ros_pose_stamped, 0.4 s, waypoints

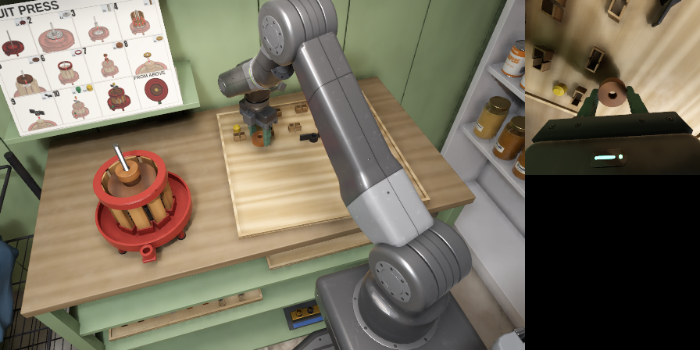R 657 118 54, 0 0 -100, -87 -49 0, 50. Base. Camera -163 300 833, 64 -14 -75, -27 -96 -5
pose: {position: {x: 0.6569, y: 0.1180, z: 0.0539}, orientation: {x: 0.863, y: -0.506, z: 0.001, w: 0.001}}
gripper: {position: 0.0501}
base: {forward: 0.0000, left: 0.0000, turn_left: 0.000}

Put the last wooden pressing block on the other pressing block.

pose: {position: {x: 0.6119, y: 0.2132, z: 0.1693}, orientation: {x: 0.863, y: -0.506, z: 0.000, w: 0.001}}
gripper: {position: 0.0403}
